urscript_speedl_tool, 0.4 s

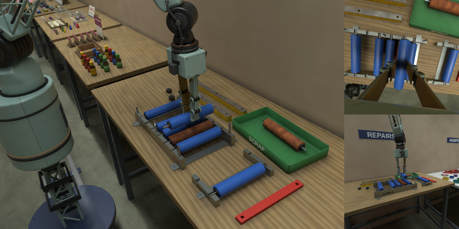R 13 570 907, 1 100 -1, 50 -2 -87, 39. Base. Camera 715, -5 54 84, 100 10 0

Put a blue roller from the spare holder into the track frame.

speedl(in_tool([0.000, -0.238, 0.016, 0.00, 0.00, 0.00]), a=5)
rq_move(255)
set_base([0.000, 0.000, 0.000])
